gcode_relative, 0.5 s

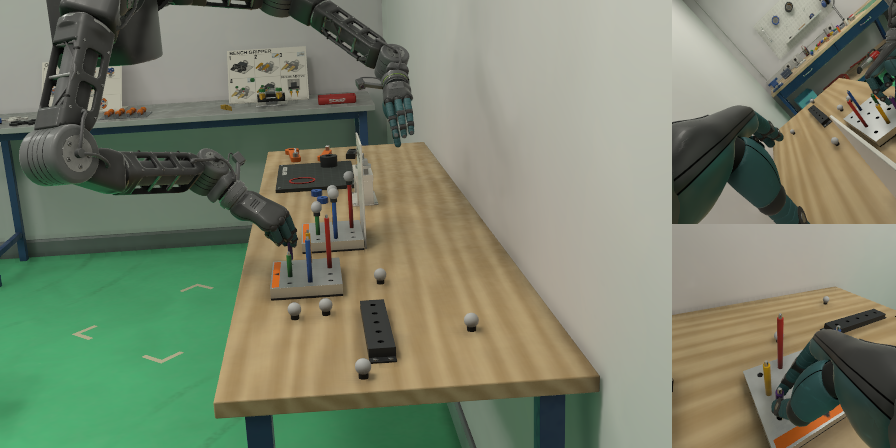R 329 -132 75, 36 38 -85, 72 -69 0, 0, tips 15 36 124, 16 56 125, 7 45 63, -10 43 55. L 582 61 243, 7 -35 -93, 7 94 -34, 96, tips 15 12 123, 21 -106 124, 4 -106 125, -13 -107 122. Camera 398 -1870 585, 2 96 -27, 100 -3 -6

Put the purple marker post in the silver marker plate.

T1 G91 G1 X-1.1 Y-0.4 Z-6.2
